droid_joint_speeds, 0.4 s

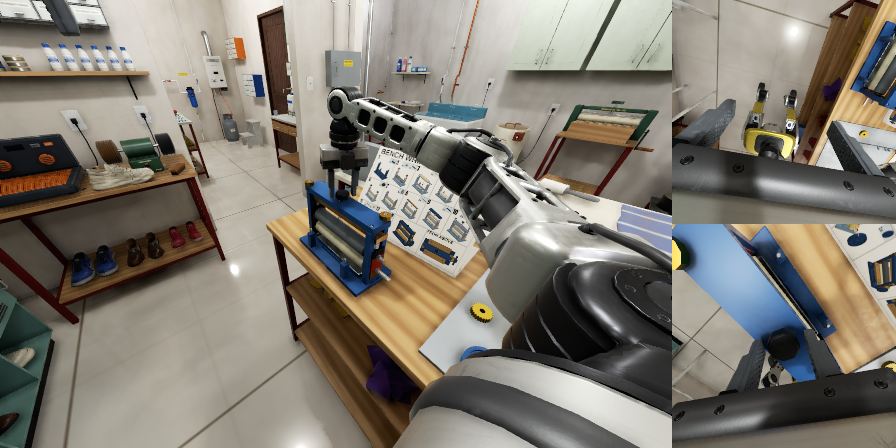R joints 90 56 -73 68 84 -105 41, 511 -419 231, 1 1 -100, -48 -88 -1, 48. L joints 151 -5 -127 44 -22 113 -139, 403 15 531, 0 0 -100, 0 -100 0, 110. Torso joints 466. Base. Head -40 34. Camera 108 -57 497, 63 -53 -56, -64 -77 0

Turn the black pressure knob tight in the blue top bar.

[0.00, 0.01, 0.00, 0.03, -0.01, 0.01, -0.33, 0.56, 0.00, 0.00, 0.00, -0.01, 0.00, 0.01, 0.00, 0.00, -0.001, 0.000, 0.000, 0.000, 0.00, 0.00]
